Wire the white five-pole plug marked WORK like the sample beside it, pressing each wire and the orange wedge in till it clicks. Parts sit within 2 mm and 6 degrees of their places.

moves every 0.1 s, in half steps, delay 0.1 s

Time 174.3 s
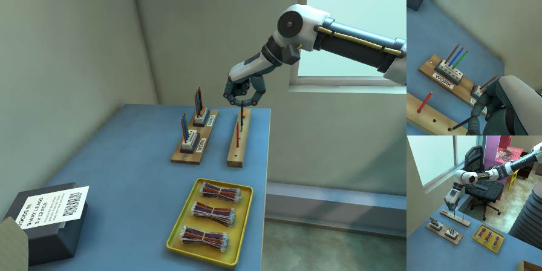C536 R515579390490599503404490525000t517538606i519552608m507545563r490543556l478542551e595542326

R450468492
R421484488500500498500
R403496487
R396500484500500498500
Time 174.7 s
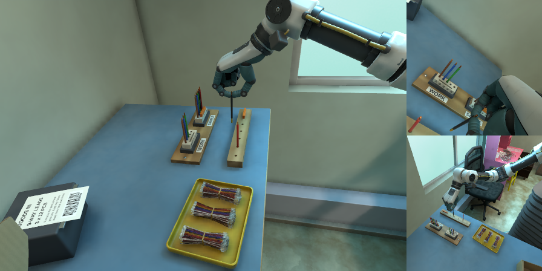C536 R503574389491600502404490525000t517538606i519552608m507545563r490543556l478542551e579545324

R405498487500500498500
R411498486500500498500
R429496489
R454496491502500498500
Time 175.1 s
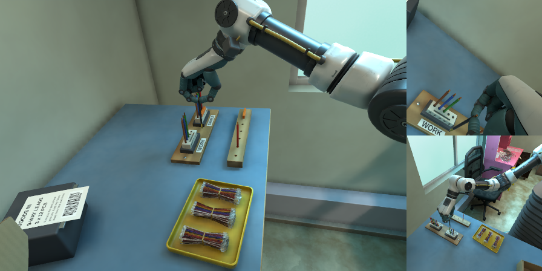C536 R484575387492600501403492525000t517538606i519552608m507545563r490543556l478542551e558543320

R477496496
R491496495
hold
hold
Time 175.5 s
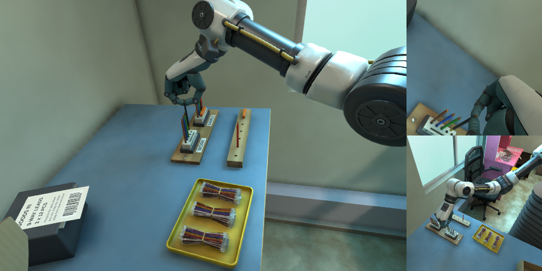C536 R480575386493600502403493525000t517538606i519552608m507545563r490543556l478542551e555542319

hold
R500498498498500500500
R502504500494500501500
R502506502494500501500
R502508500496500501500
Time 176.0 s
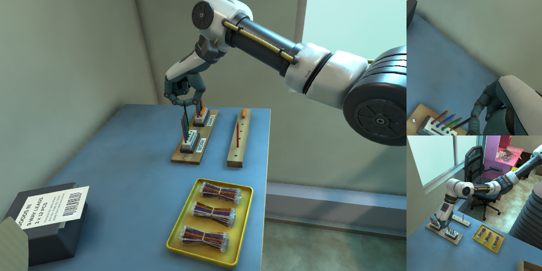C536 R480576386493600499403493525000t517538606i519552608m507545563r490543556l478542551e555541320

R500508498
R501508496
R501508496
R501510496
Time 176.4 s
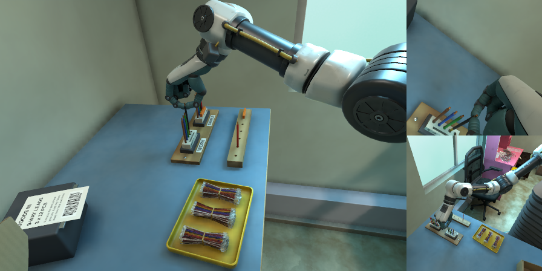C536 R480578386492600498403493525000t517538606i519552608m507545563r490543556l478542551e555542320

R500510498
R500508498
R502510498
R501512496
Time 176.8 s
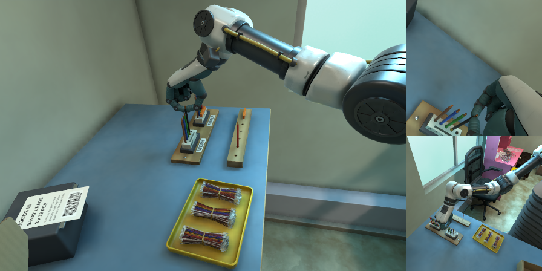C536 R480580387492600498403493525000t517538606i519552608m507545563r490543556l478542551e554542320

R501510496
hold
hold
R502500498t502512493i502489493
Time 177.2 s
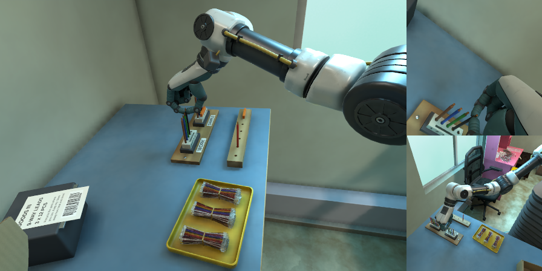C536 R480581386492600499403493525000t517538606i519552608m507545563r490543556l478542551e554542320

R502498498t500501500i500499500
Rt500498500i500502500
R501498494t500496500i499504500
R501494482504500499500t500492501i498509499m500499503r500499502l500499501
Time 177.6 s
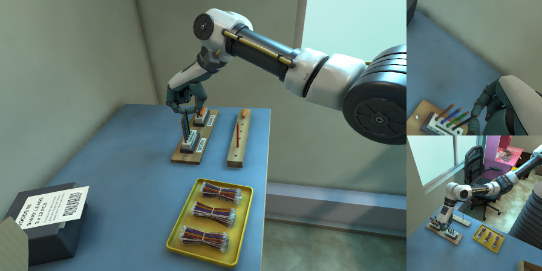C536 R480581387493600498403493525000t517536606i519554608m507545563r490543556l478542551e555542320

R499492470508500501500i499509500m500500506r500496504l501497503
R498498474t500498500i499505500m500500506r500499505l500499504
R500506488i500501500m500500506r500499503l500499503
R502516498t500502500i500499500m500499505r500500506l500501504
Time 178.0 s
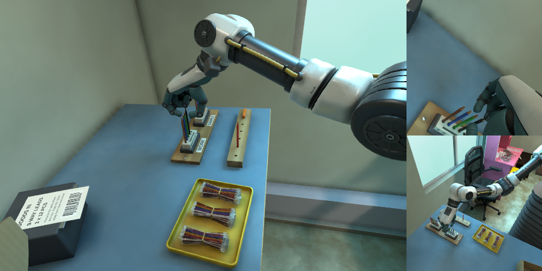C536 R480582383492600502403492525007t517531606i518562608m507544570r490541560l478540554e556546316

R502522498m500500502l501499505
R504530497m499500503r500499505
R503534495
R503528495
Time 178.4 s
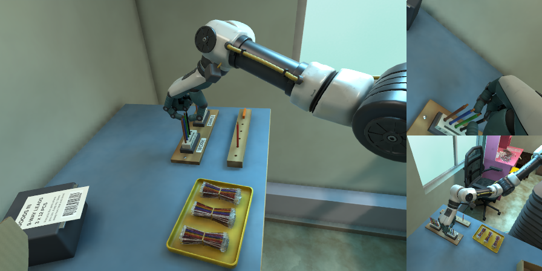C536 R479584383491600503404491525006t517532607i518561608m506544568r490540566l479539559e556546316

Rm500501507
Rm500501508
Rm500501509
Rm500501510
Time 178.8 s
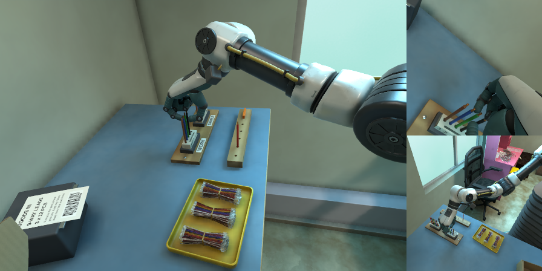C536 R479584383491600504404490525006t517532607i518561608m506544568r490540566l479539559e556546316

R503506495m500500510
R503474495m500500510
R519452493m499501510
R543444487m499500508
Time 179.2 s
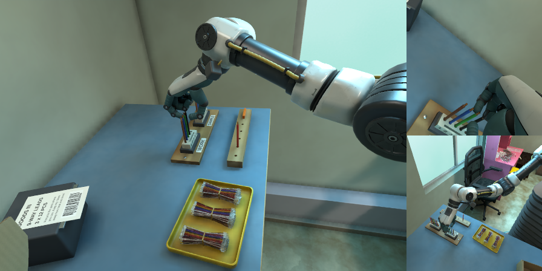C536 R481580383492600502403492525006t517532607i518561608m506544578r490540566l479539559e558546317

R571458476m500499500
R593480471
R599494470m500499496
R595500473
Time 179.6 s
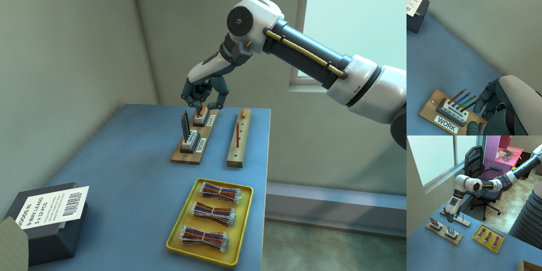C536 R497575378492600502403492525005t517532607i518561608m506543578r490540566l479539559e578550318

R577500478m500500498
R556498481m500500498
R530498487
R513498494m500500498
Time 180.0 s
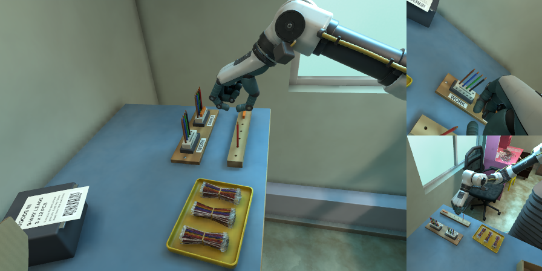C536 R509575375492600502403492525005t517532607i518561608m506543576r490540566l479539559e596548320

hold
Rm500501499
hold
hold
hold
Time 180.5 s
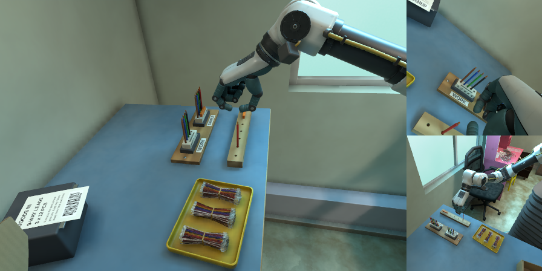C536 R510576375492600502403492525005t517532607i518561608m506544574r490540566l479539559e596548320

R502506488506500501500
R505516479511500502500
R503524481511500502500
R501524492
R498528498
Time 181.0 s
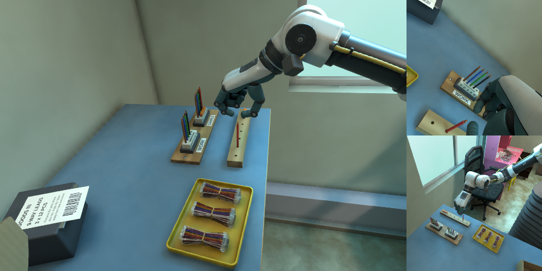C536 R510579373491599507404489524005t517532607i518561608m506544574r490540566l479539559e599550316

R500532500
R500526500
R500512498
R500502498
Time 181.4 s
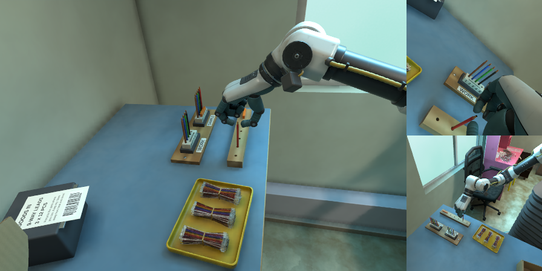C536 R510585373491599507404489524005t517532607i518561608m506544574r490540566l479539559e598552314

hold
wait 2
Rt501505500i501495500
R498496498
Ri500495500
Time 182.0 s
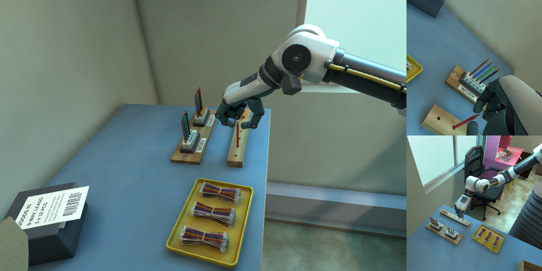C536 R510585373491599507404489524002t517534607i518559608m506544574r490540566l479539559e598552314

Ri500495500
Ri500495500
Rt499497499i500499499
Rt501506495i502493495m500500498r500501498l500500499
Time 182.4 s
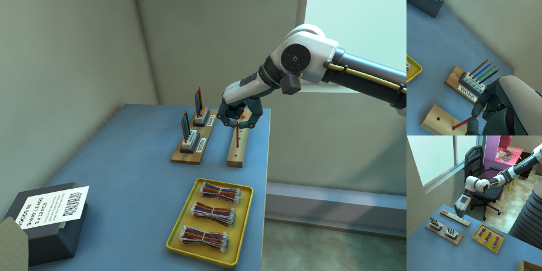C536 R510585373491599507404489524000t518537607i519554609m506544574r490540566l479539559e597552314

Rt502516489i503486489m500500497r500500497l500500497
Rt503521485i504481485m500500497l501500497
Rt503520487m500500497r500500497
Rt503521486i504480485m500500497r500500497l501501497
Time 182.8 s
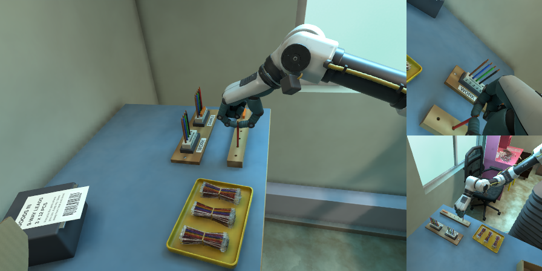C536 R510585373491599507404489524000t518538605i520553607m506544571r491540563l479539557e597552314

Rm500500497
Rm500500497r500500497
Ri505480484m500500497r500500497l500500498
hold
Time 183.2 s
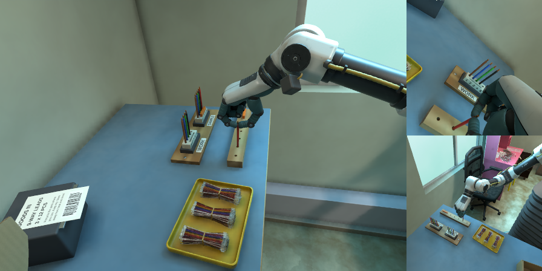C536 R510585373491599507404489524000t518538606i519553607m506544567r491540559l479540554e597552314

Rm500500497r499501498l500501498
hold
R500496498
R500484498m500501498r500501499l500501499
R499470496
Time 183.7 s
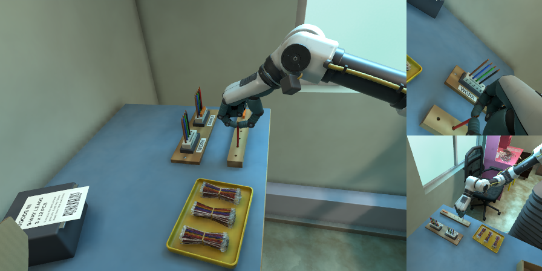C536 R510585373491599507404489524000t517538606i519553607m506544564r490541557l479541552e598552314

R499458496
R499452496r500501499
R486452504498500498500
R470460515
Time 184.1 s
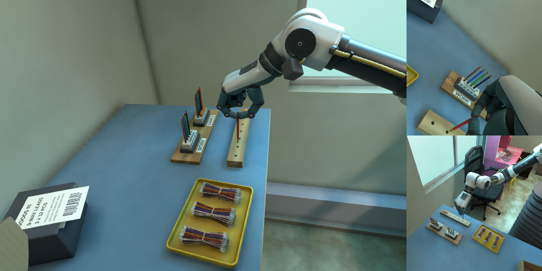C536 R510576373491599507404490524000t517538606i519553608m506545563r490542556l478542551e598550317

R444478529496500499500
R425492540
R414498544498500498500
R414500544498500498500
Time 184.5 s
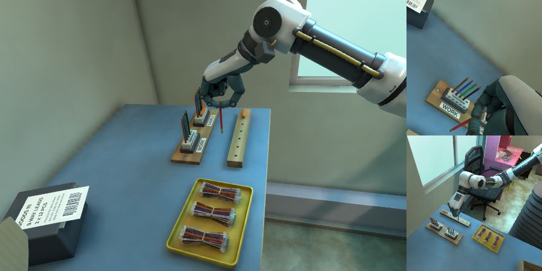C536 R496574381492600504403491524000t517538606i519553608m506545563r490542556l478542551e576549319

R419498541498500500500
R431498535498500500500
R451496526
R470496515500500500500
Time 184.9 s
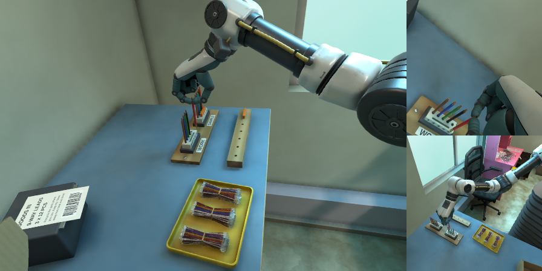C536 R482575388492600502403492524000t517538606i519553608m506545563r490542556l478542551e557542321

R487496506
hold
hold
hold
R501498496
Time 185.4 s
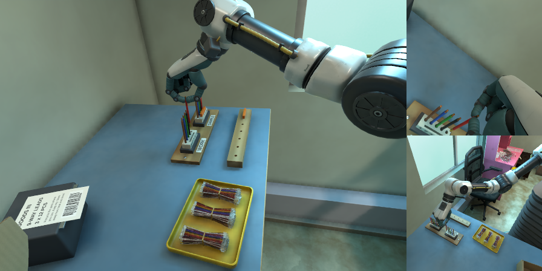C536 R480575389492600502403492524000t517538606i519553608m506545563r490542556l478542551e555541321

R501504496498500502500
R503508495
R504510497
R502508498
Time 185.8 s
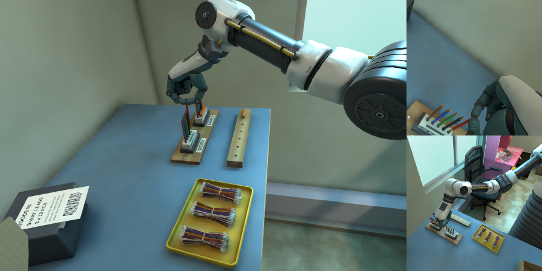C536 R481577389491600501403491524000t517538606i519553608m506545563r490542556l478542551e556541321

R499508496
R499508496
R501508496
R502508498
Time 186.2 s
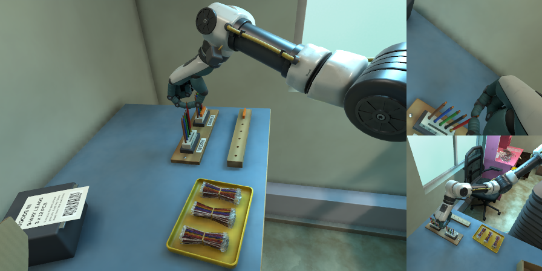C536 R481579389491600501403491524000t517538606i519553608m506545563r490542556l478542551e555541321

R502508498
R502510498
R499512496
hold
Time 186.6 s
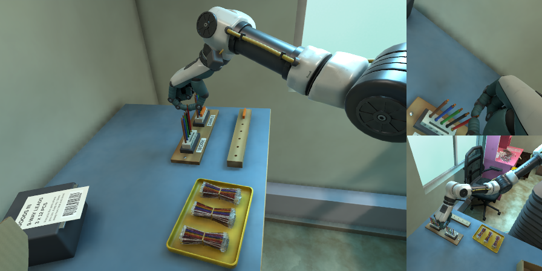C536 R481581389491600501403491524000t517538606i519553607m506545563r490542556l478542551e555542321

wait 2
R502498498t503516490i504485489
Rt501505497i501495497
Rt500499500i500501500
R501496494t500496500i500503500
R501494484t500494501i499507500m500500501
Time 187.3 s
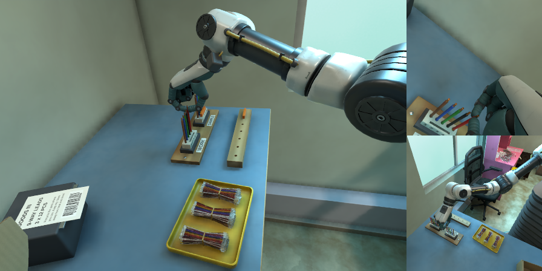C536 R480581389491600501403491524000t517537606i519553607m506545563r490542556l478542551e555542320

R500494474502500498500t500493502i499508500m500499505r500498503l500498504
R499500478t500498500m500498507r500498506l500499503
R498508488i500502500m500498508r500499505l500498506
R499514496m500500506r500500503
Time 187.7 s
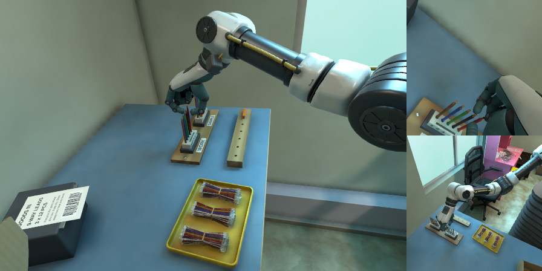C536 R480582386492600502403492524006t517531607i518562607m506543568r490540560l478540554e556544318

R502520498t500501500m500501505r500500502l501499504
R504528497r500500502
R506534497r500500502
R505528495r500500502l500500501
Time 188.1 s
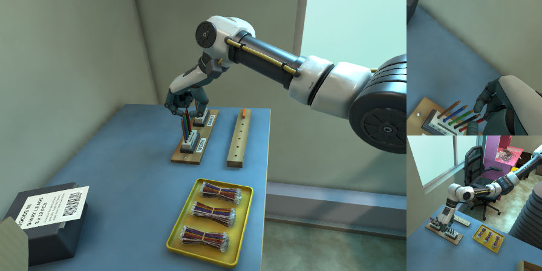C536 R480584386491600503403491524005t517533606i518561607m507543569r490540563l479539559e556544318

Rr500500502
hold
Rm499502508
Rm499502509
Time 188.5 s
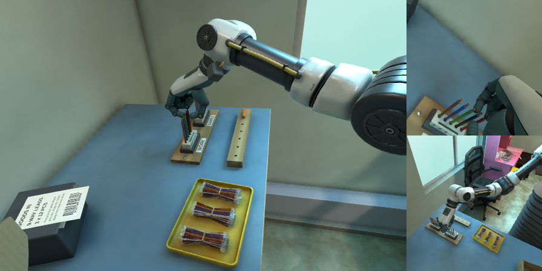C536 R480584386491600504403490524005t517533606i518561607m506544568r490540565l479539559e556544318

R503512495t499488500i498512500m499502510
R503488495t498482502i497518501
R508464499496510499500m500501509
R517444507493526505500t499491501m500499508
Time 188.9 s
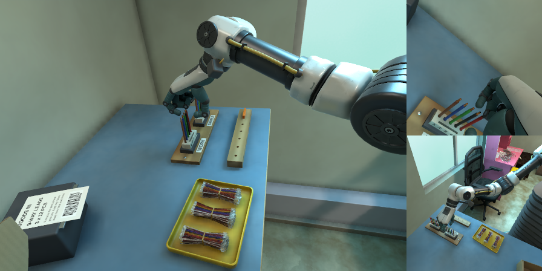C536 R481581386492600502404492526029t516518608i516577608m506545578r490540566l479539559e557544318

R533444517490540512500m500498500
R555466526488552516500m500498496
R566488534486558516500m500499494
R569498540486560516500
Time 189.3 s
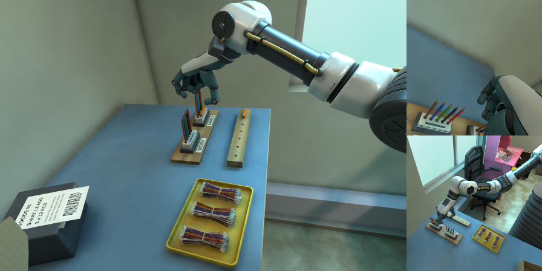C536 R490574391483599498419487557032t516515608i516579608m506543576r490540566l479539559e568548319

R567502542486562516500
R567506540486562516500
R564512534487560518500
R562522533487560518500
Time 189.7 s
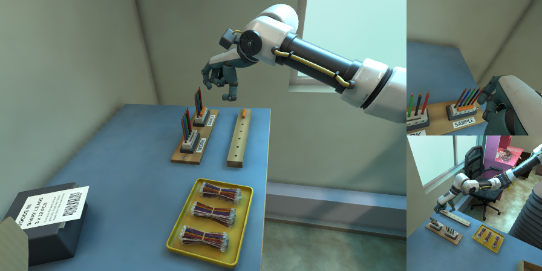C536 R503576400471596499451486586032t516515608i516579608m506543575r490540566l479539559e580550319

R558536531486562516500
R553546528486562516500
R547550525486560516500
R544550521486560516500
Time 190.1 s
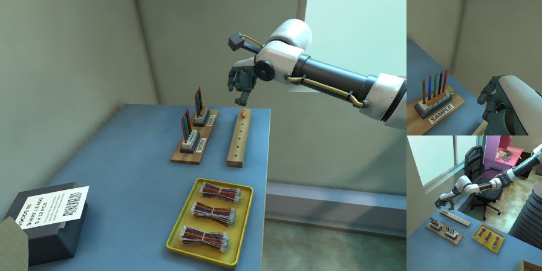C536 R513585406460592504491492599032t516515608i516579608m506543575r490540566l479539559e584552316

R535542519488556516500
R526530512490546512500
R515516506493530507500
hold
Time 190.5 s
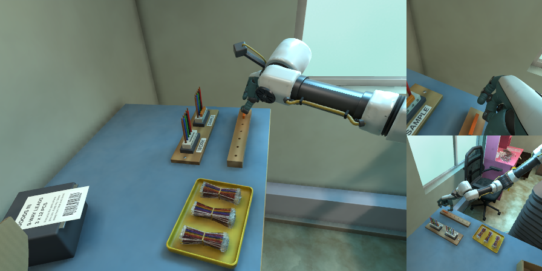C536 R519592410455589511523500597032t516515608i516579608m506543575r490540566l479539559e582553314

R502498500
hold
hold
R500510498
R499526496
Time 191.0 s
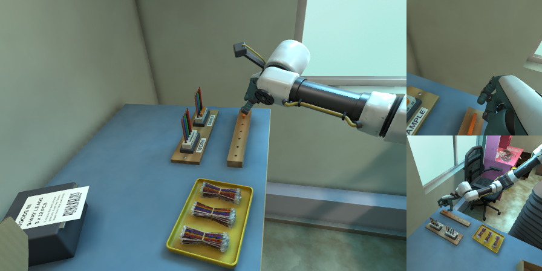C536 R519592410455589511525500597032t516515608i516579608m506543575r490540566l479539559e582553314

R499534496
R499528496t501504498i501495499
R500516498t501505498
R500508498
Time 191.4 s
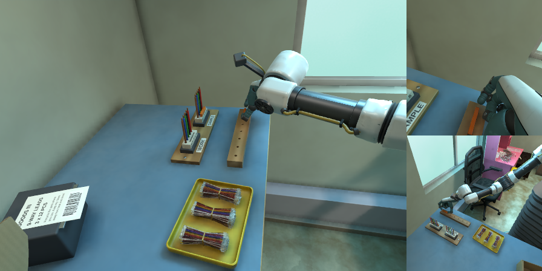C536 R519599410455589511524500597029t516516607i516577608m506543575r490540566l479539559e580554313

Rt500505500i500495500
Rt500502500i500497499
Rt500506499i501493498m501500497r500500498l500500498
Rt501511498i502489496r500500497l501500497
Rt501512497i502489496m500500497
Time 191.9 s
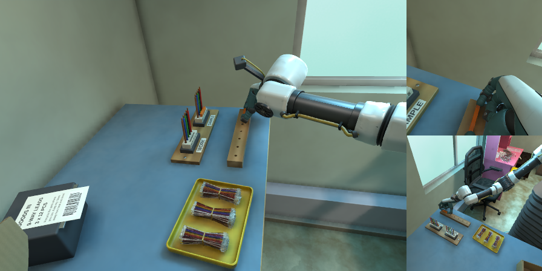C536 R519599410455589511525500597024t517519606i516574607m506543573r490540565l479539558e580554313

Ri502488496m500500497r500500497l501501497
Rt500512497m500500497r500500497
R500494498m500500497l500500498
R500484498m500500497r500500497l500500498
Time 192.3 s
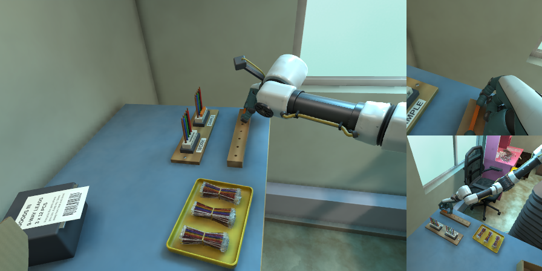C536 R519599410455589511525500597024t517520607i517573607m506543569r490540560l479540555e580554313

R500470498
R500458498m500500497r500501497l500501498
R492454491
R480452477m500500497l500501498
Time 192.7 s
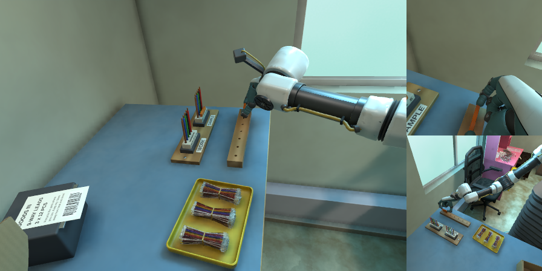C536 R518593410455589511525500597024t516520607i517573607m506543566r491541558l479540552e581554314

R461462458m500501498r499501499
R442480438
R428494426
R423498421m500501499r500501499l500501500
